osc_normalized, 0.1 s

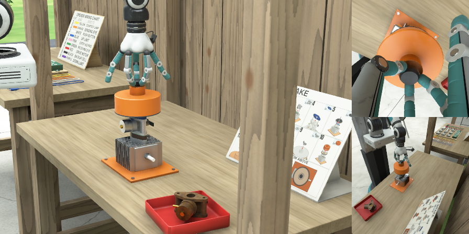R 473 -43 1028, 0 -1 -100, -21 -98 1, 27, tips 0 -23 146, 97 -32 142, 12 16 146, -14 16 147, -89 -29 145. Base. Camera 31 -1671 1395, 32 91 -28, 94 -33 0

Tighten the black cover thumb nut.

[0.002, 0.004, 0.000, 0.000, 0.000, 0.000, 0.84, -0.006, -0.044, 0.025, -0.011, 0.006, 0.013, 0.031, 0.019, 0.013, -0.019, 0.037, 0.025, 0.000, 0.000, 0.000, 0.000, 0.000, 0.000]
